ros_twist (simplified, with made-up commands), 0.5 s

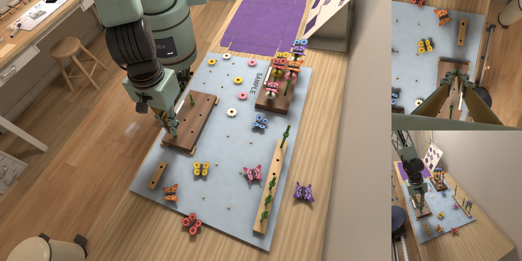R 697 140 927, 0 0 -100, -33 -94 0, 7. Base. Camera 1092 349 1531, -53 -17 -83, -7 99 -15

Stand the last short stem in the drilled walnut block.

twist: {linear: {x: 0.000, y: 0.000, z: -0.001}, angular: {x: 0.00, y: 0.00, z: 0.00}}
gripper: {position: 0.020}
cmd_vel: {linear: {x: 0.000, y: 0.000}, angular: {z: 0.000}}
